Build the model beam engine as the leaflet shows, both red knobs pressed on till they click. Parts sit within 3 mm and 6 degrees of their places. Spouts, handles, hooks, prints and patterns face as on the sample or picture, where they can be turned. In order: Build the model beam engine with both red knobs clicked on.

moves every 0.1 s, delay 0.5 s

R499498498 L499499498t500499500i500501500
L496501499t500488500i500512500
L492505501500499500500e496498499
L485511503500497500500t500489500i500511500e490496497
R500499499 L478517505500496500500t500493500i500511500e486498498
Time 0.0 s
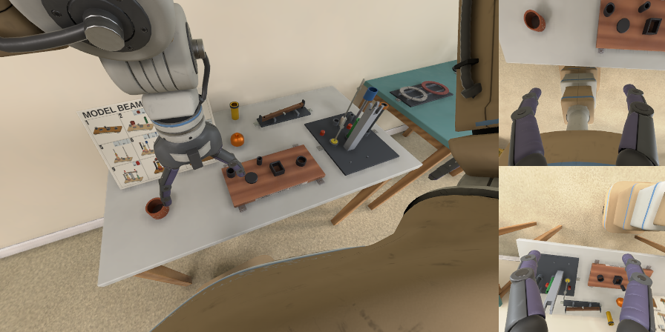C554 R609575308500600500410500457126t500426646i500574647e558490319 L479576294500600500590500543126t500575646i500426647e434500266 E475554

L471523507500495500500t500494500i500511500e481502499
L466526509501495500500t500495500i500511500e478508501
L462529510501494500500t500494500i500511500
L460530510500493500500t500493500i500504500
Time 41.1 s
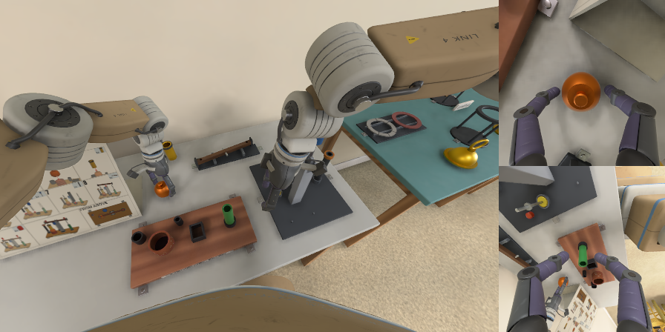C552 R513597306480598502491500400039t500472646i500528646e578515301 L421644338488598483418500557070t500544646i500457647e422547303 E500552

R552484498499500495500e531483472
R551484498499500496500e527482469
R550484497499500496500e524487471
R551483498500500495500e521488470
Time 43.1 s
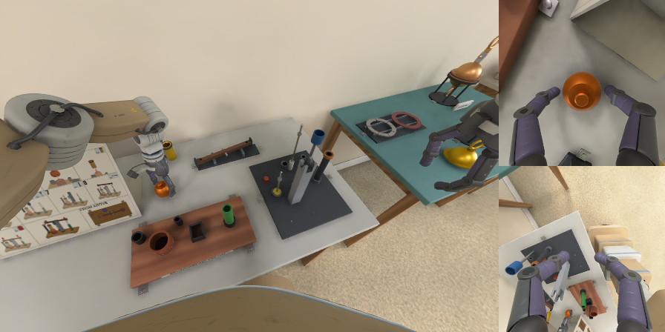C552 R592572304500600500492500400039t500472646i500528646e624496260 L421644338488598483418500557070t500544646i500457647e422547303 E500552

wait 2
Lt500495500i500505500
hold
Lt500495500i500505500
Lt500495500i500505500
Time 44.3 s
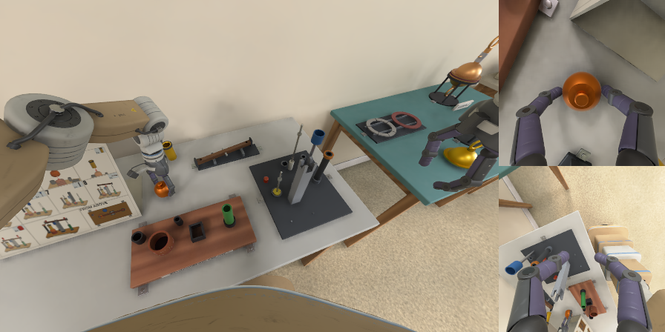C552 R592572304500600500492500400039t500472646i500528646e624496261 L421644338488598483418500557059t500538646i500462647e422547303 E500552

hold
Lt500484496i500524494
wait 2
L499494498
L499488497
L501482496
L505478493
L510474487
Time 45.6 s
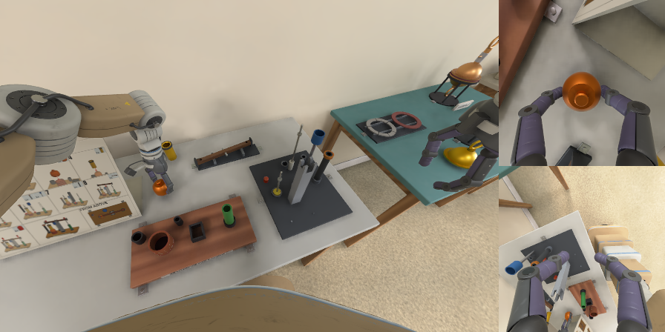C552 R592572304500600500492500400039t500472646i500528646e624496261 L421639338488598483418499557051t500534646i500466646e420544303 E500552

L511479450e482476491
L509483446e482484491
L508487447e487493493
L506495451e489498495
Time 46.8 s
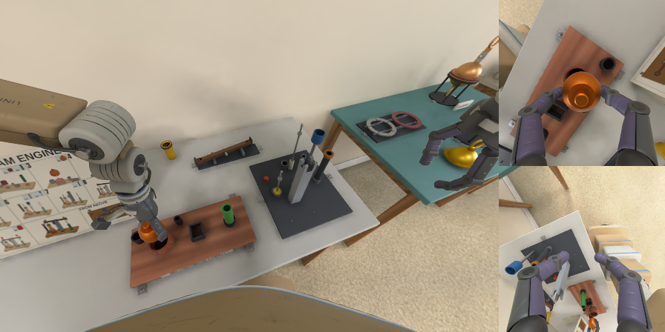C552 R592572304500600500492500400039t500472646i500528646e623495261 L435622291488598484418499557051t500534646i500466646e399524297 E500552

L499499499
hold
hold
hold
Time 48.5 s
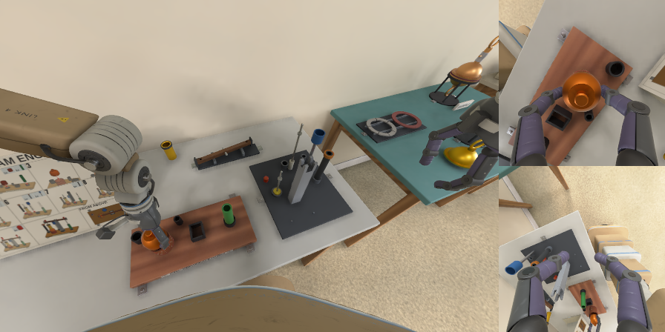C552 R592572304500600500492500400039t500472646i500528646e623495261 L436626289488598483418500557051t500534646i500466646e400529297 E500552

L500500499
L499502499
L499504499
L499504499
L500504499
L500503499
L499502499
L499502499
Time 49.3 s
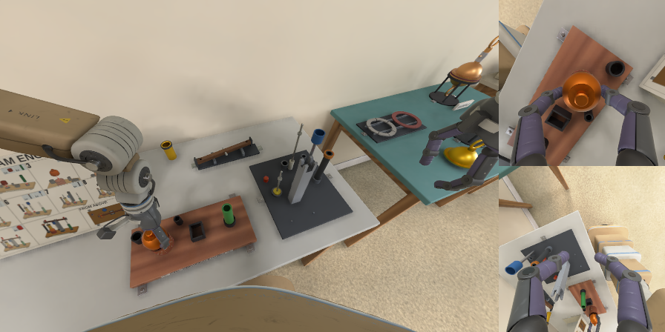C552 R592572304500600500492500400039t500472646i500528646e623495261 L435627289488598483418500557051t500534646i500466646e400529298 E500552

L500502499
L500501498
hold
L499499499
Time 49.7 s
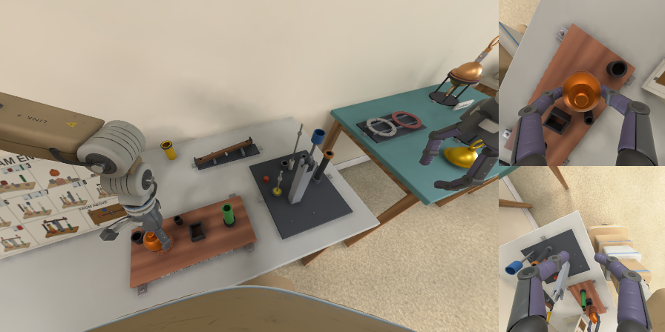C552 R592572304500600500492500400039t500472646i500528646e623495261 L436629289488598483418500557051t500534646i500466646e400531298 E500552

hold
hold
Lt500488498i500517497
Lt500496499i500506499
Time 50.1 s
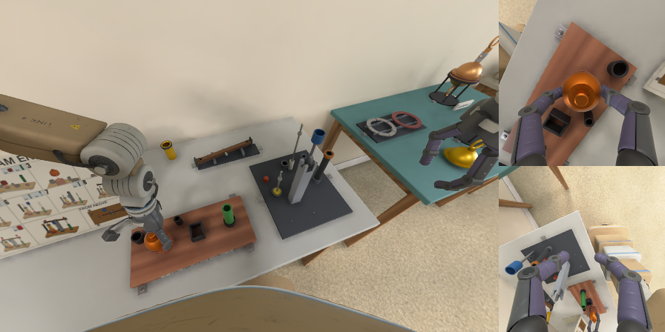C552 R592572304500600500492500400039t500472646i500528646e623495261 L436630289488598483418500557051t500534646i500466646e400532298 E500552

Lt500501500i500499500
Lt500503500i500497500
Lt500505500i500495500
Lt500508500i500493500
Lt500506500
Lt500503500i500497500
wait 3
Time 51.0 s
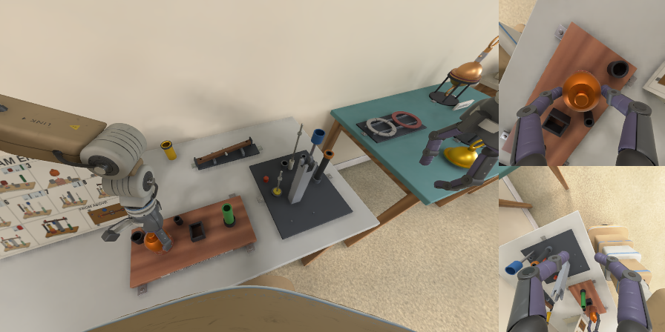C552 R592572304500600500492500400039t500472646i500528646e623495261 L435630289488598483418500557058t500537646i500463646e400532298 E500552

L500494499
L500488499
L499482499
L499476499
L499470500e498474495
L499468504e501465494
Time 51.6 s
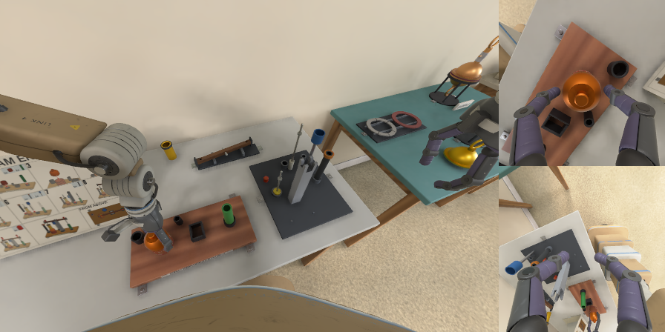C552 R592572304500600500492500400039t500472646i500528646e623495261 L435630289488598483418500557068t500543646i500458646e400532298 E500552

L497471517e501471494
L494476531501499500500e499483495
L492484543504494497500e494491494
L491490549508489495500
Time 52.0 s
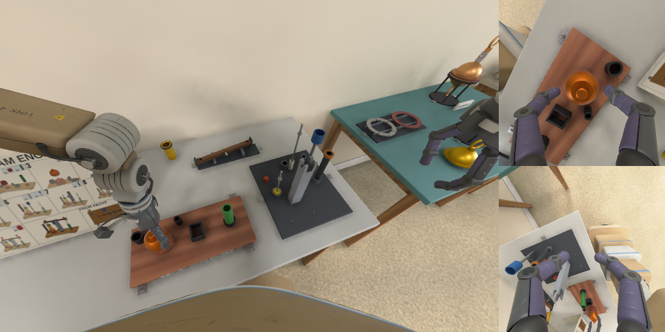C552 R592572304500600500492500400039t500472646i500528646e623495261 L435623289488598483418500557068t500543646i500458646e399527297 E500552

L490493552510486495500
L490495552511486495500
L492498553511486496500
L493500554511486497500
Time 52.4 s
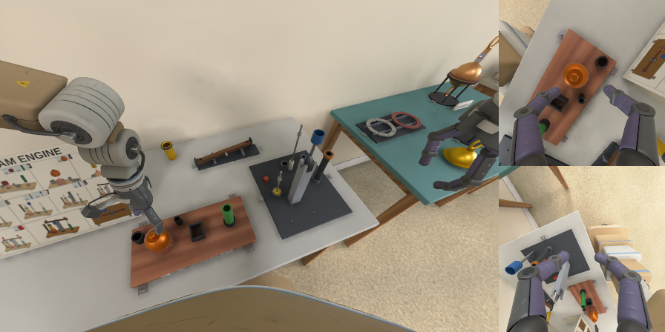C552 R592572304500600500492500400039t500472646i500528646e623496261 L434612297488598484417499556068t500543646i500458646e398516294 E500552

L493501553512486497500
L492502552513486497500
L488504552513485498500
L487506551512486499500
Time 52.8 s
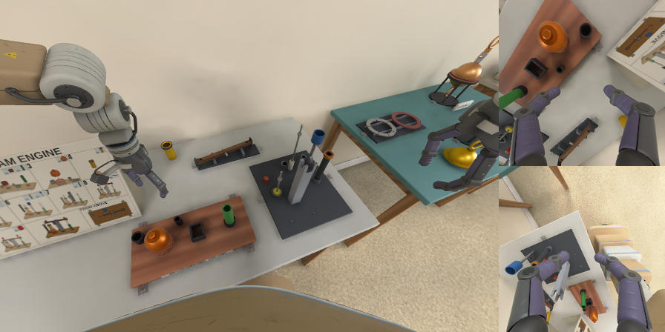C552 R592572304500600500492500400039t500472646i500528646e624496261 L431609319498600495408500540068t500543646i500458646e395516292 E500552

L485507551512486499500
L484509549512486500500
L485512544512487501500
L487515538511488501500
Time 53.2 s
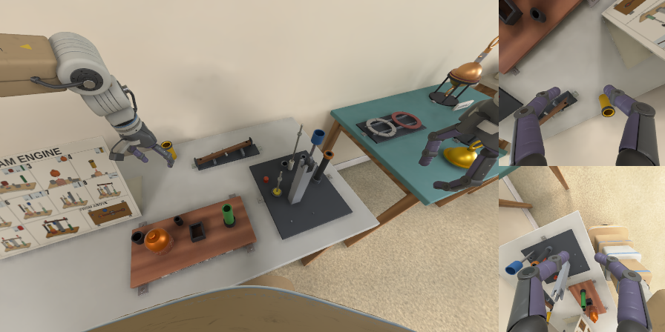C552 R592572304500600500492500400039t500472646i500528646e624496261 L428609344502599511402500520068t500543646i500458646e397520294 E500552

L491518526509490501500
L494520516507492501500
L497518507505495501500
L500513501504498501500
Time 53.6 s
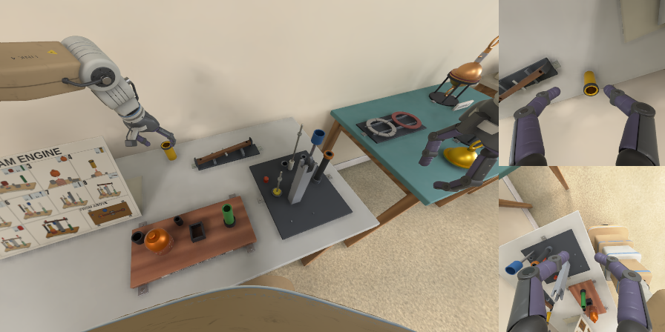C552 R592572304500600500492500400039t500472646i500528646e624496261 L421612366500596526400500499068t500543646i500458646e404526299 E500552

L500506499
hold
hold
hold
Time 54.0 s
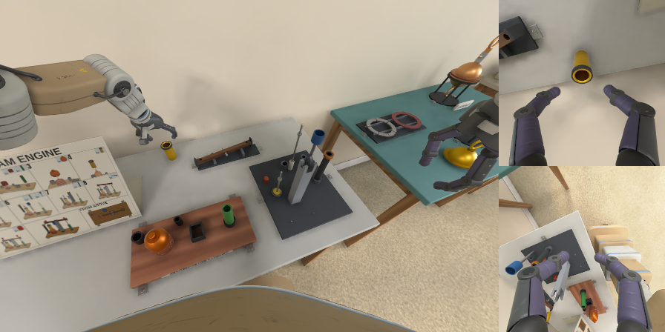C552 R592572304500600500492500400039t500472646i500528646e624496260 L417620379494593537401500484068t500543646i500458647e411536302 E500552

hold
hold
L500499497
hold
L499498497
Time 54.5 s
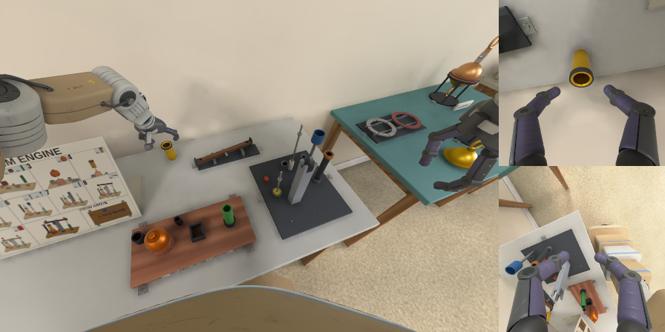C552 R592572304500600500492500400039t500472646i500528646e624496261 L417624380493591540402500482068t500543646i500458646e411538302 E500552

hold
hold
L500499498
hold
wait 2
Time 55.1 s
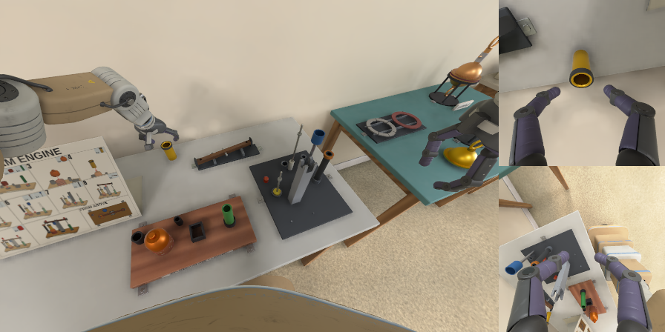C552 R592572304500600500492500400039t500472646i500528646e624496261 L417624380493591540402500482068t500543646i500458646e411538301 E500552

L500500498t500490500i500510500
L500501498t500496500i500506500
L500502498t500496500i500504500
L499503498t500495500i500505500
L499504498t500494499i500508499
L500505498t500496500i500504500
L500508498t500495499i500507499
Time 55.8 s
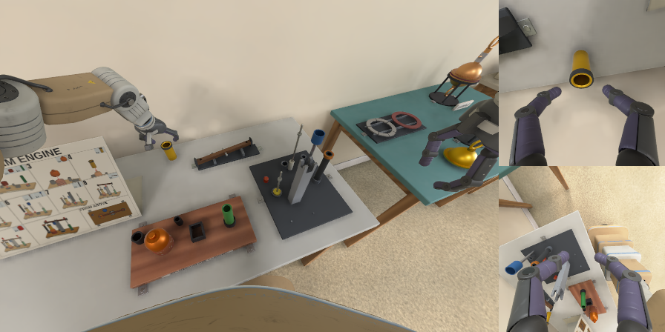C552 R592572304500600500492500400039t500472646i500528646e624496261 L417624380493591540402500482060t500538646i500462647e411538302 E500552

L499512498t500500501i500499501
L499513498
L499513498
L500511498t500501500i500499500
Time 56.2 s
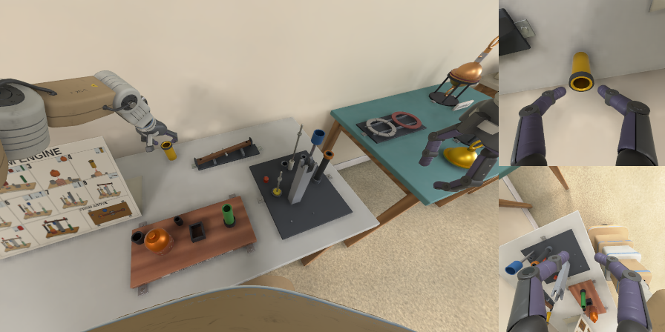C552 R592572304500600500492500400039t500472646i500528646e624496261 L417626380493591540402500482047t500533645i500469646e411540302 E500552

L500509497
L499505498
L500502498
L500500498
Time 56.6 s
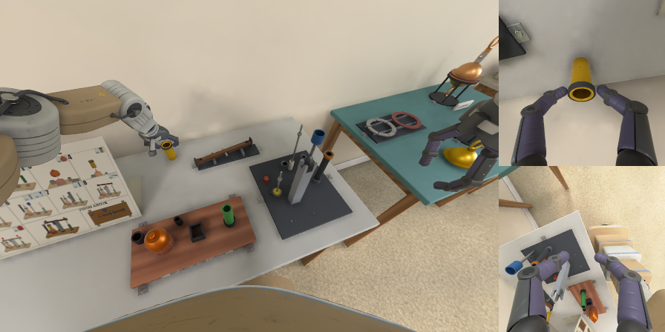C552 R592572304500600500492500400039t500472646i500528646e624496261 L417632380493591540402500482046t500532646i500469647e413544302 E500552

hold
hold
hold
Lt500495500i500505500
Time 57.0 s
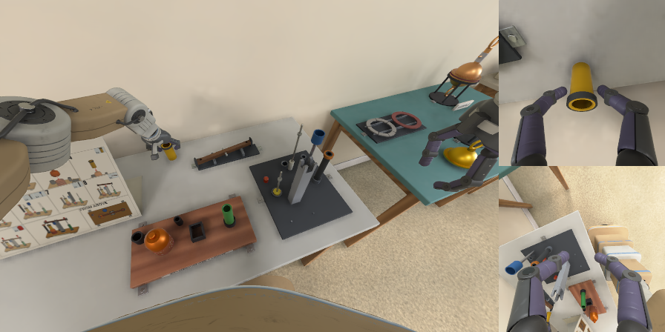C552 R592572304500600500492500400039t500472646i500528646e624496261 L417636380493591540402500482047t500533646i500469647e415547302 E500552

hold
Lt500495500i500505500
Lt500495500i500506500
Lt500495500i500505500
Lt500498500i500506500
Lt500496499i500506498
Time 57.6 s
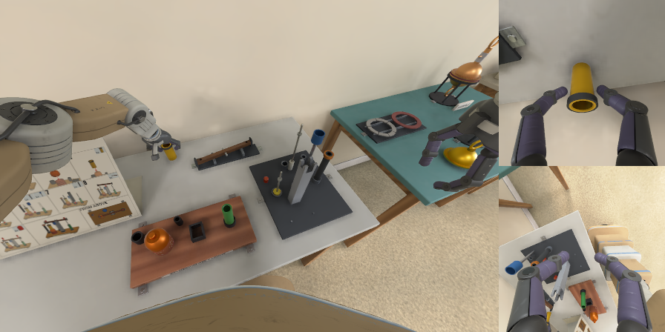C552 R592572304500600500492500400039t500472646i500528646e624496261 L417636380493591540402500482043t500530646i500471647e415548302 E500552

Lt500491497i500513496
Lt500486495i500519493
Li500520493
Lt500486496i500520493
hold
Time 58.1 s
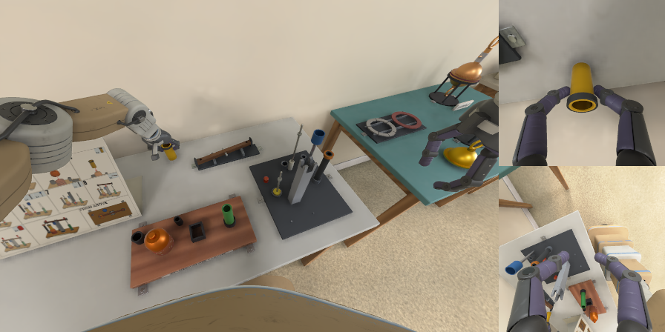C552 R592572304500600500492500400039t500472646i500528646e624496261 L417636380493591540402500482034t500526647i500475647e415548302 E500552

hold
hold
L499494498
L499489498
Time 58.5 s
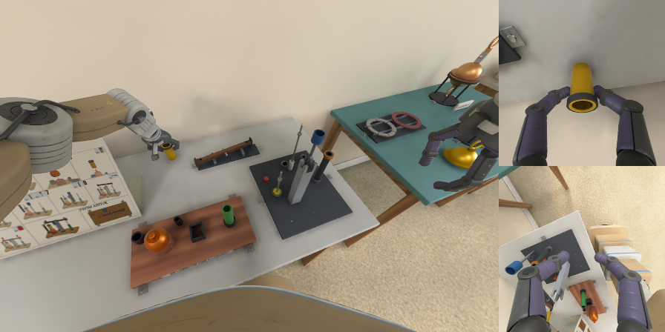C552 R592572304500600500492500400039t500472646i500528646e624496261 L417636380493591540402500482031t500524646i500476647e415548302 E500552

L500483497500502500500
L500479496500505500500
L500475493500508500500e485477498
L501473490500511499500
L504471484499514499500
L506470479500516500500
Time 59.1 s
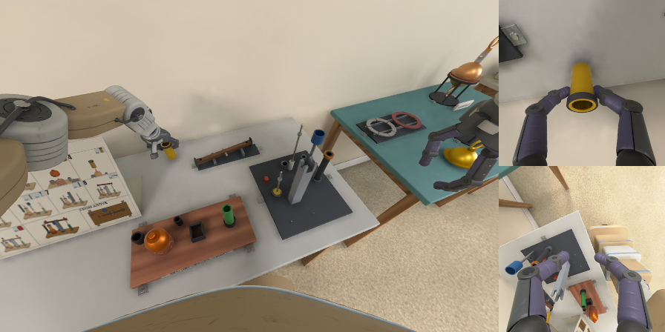C552 R592572304500600500492500400039t500472646i500528646e624496260 L417634380493591540401500483031t500524646i500476647e414546302 E500552

L507469474500517500500
L508471471499518500500
L509473469499518500500
L509474467500519499500
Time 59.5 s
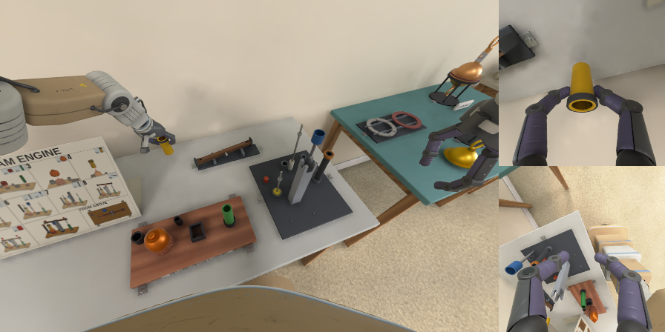C552 R592572304500600500492500400039t500472646i500528646e624496260 L418623377499591541400500496031t500524646i500476647e406537300 E500552

L509476466500519499500
L508478466499518500500e483484482
L508478465499518500500
L508479464499519500500
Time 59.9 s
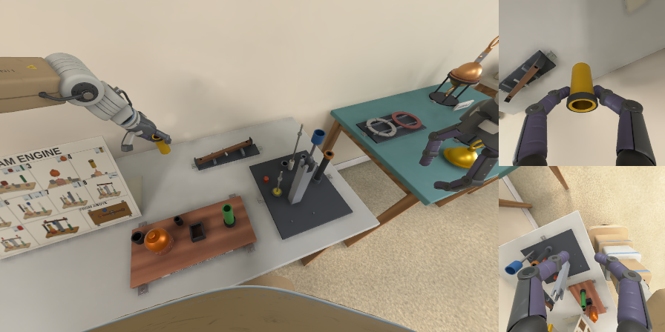C552 R592572304500600500492500400039t500472646i500528646e624496261 L421611366508591540402499522031t500524646i500476647e394526294 E500552

L507481463500519500500
L506482463500519500500
L505484463499519500500
L505487462499519500500e488495482
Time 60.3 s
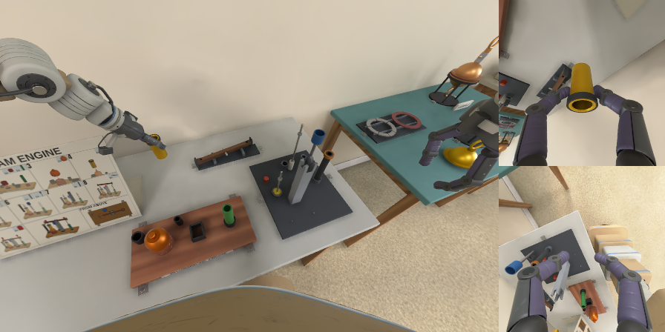C552 R592572304500600500492500400039t500472646i500528646e624496261 L426602352519591536412500548031t500524646i500476647e384519285 E500552

L505490460499519499500e488500482
L504492460499518500500e487506483
L504494460499518500500
L505497460499518500500
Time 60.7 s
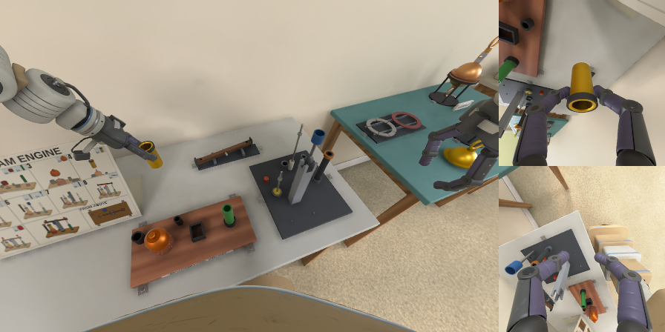C552 R592572304500600500492500400039t500472646i500528646e624496261 L429595336528591530429499570031t500524646i500476647e376515275 E500552

L505500460500519500500
L505503460500519500500
L505508461499519500500
L505512463499518500500
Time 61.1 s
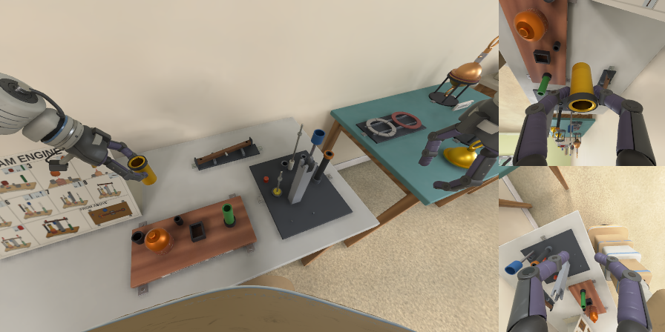C552 R592572304500600500492500400039t500472646i500528646e624496261 L431591319535591521450499587031t500524646i500476647e370515267 E500552

L504516469499517500500
L503519477499514500500
L502519486500511500500
L501517492500510500500
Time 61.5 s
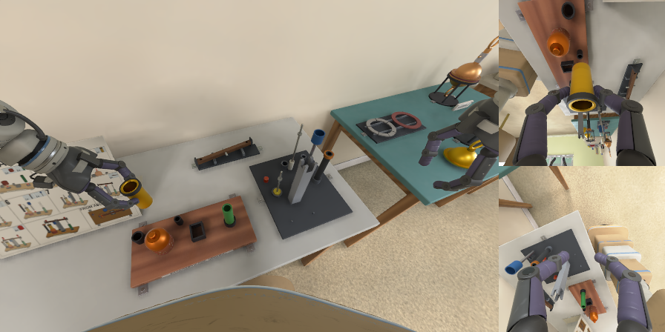C552 R592572304500600500492500400039t500472646i500528646e624496261 L433592302539591510476499597031t500524646i500476647e365519260 E500552

L500513496500506500500
L500509498500503500500
L500503499
hold
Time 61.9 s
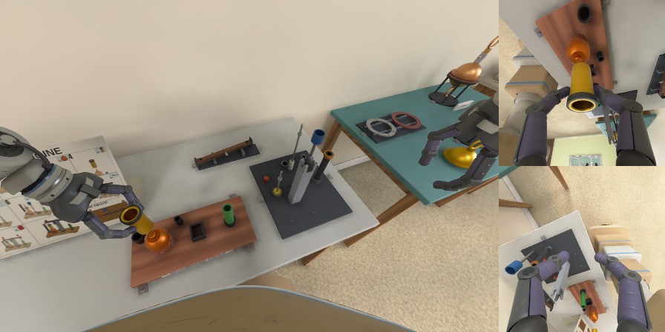C552 R592572304500600500492500400039t500472646i500528646e624496261 L435601290540592500499500600031t500524646i500476647e364523258 E500552

hold
hold
hold
L501498501
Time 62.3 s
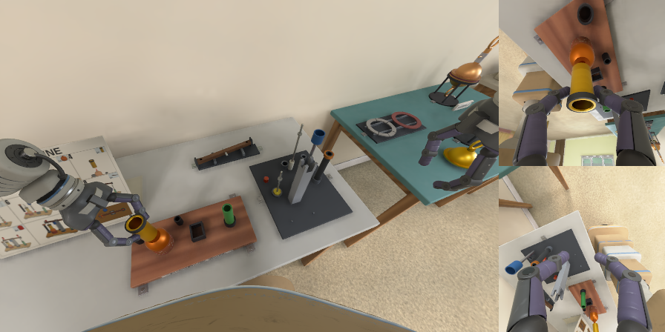C552 R592572304500600500492500400039t500472646i500528646e624496261 L435606289540591497508500600031t500524646i500476647e364525261 E500552

hold
hold
hold
hold
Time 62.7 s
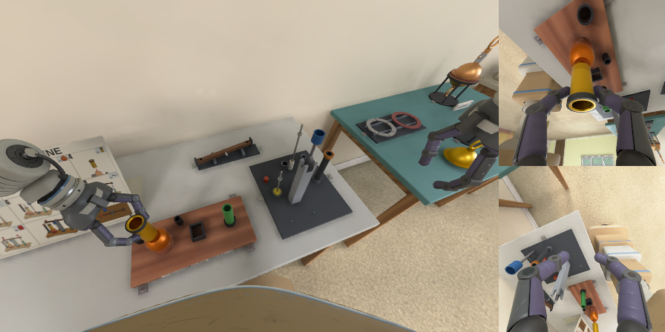C552 R592572304500600500492500400039t500472646i500528646e624496261 L435606289540591497508500600031t500524646i500476647e364525261 E500552

hold
hold
L500499499
L501501498
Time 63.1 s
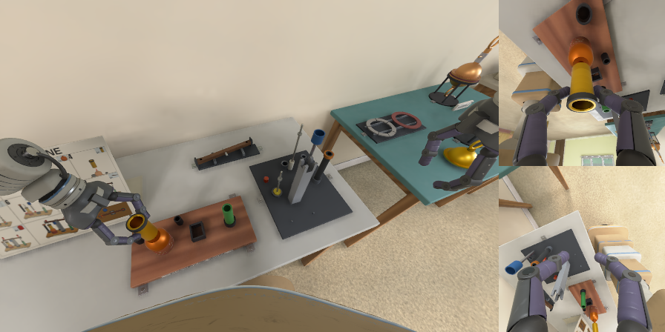C552 R592572304500600500492500400039t500472646i500528646e624496261 L435606289540591497508500600031t500524646i500476647e364525261 E500552

L501503497
L500504498
L500503499501500500500
L500502499
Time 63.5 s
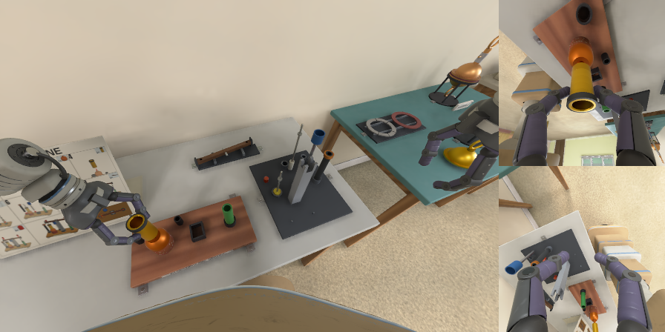C552 R592572304500600500492500400039t500472646i500528646e624496261 L435606289540591497508500600031t500524646i500476647e364525261 E500552

L500502499
L500503499
L500503499
L500502499
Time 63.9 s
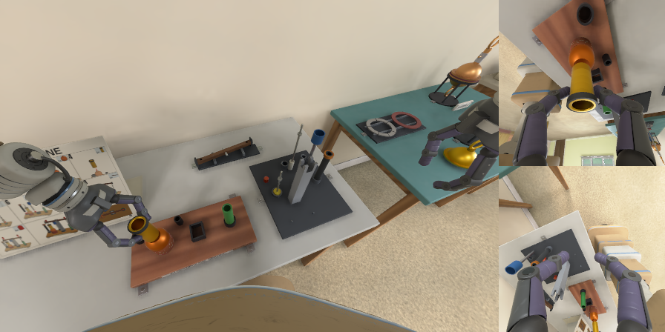C552 R592572304500600500492500400039t500472646i500528646e624496261 L435609289540592497508500600031t500524646i500476647e364526262 E500552

L500502499
hold
hold
L501499499
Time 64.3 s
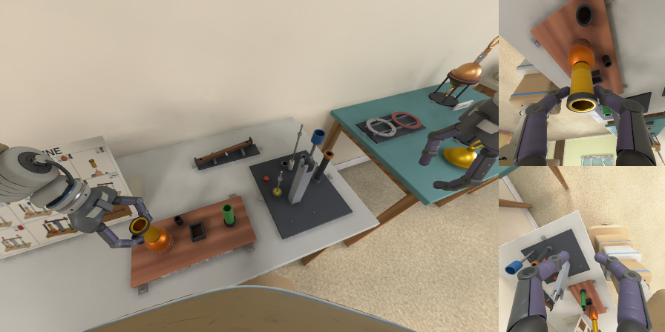C552 R592572304500600500492500400039t500472646i500528646e624496261 L435610289540592497508500600031t500524646i500476647e364527262 E500552

hold
L500498499
hold
L500499499t500493498i500511497
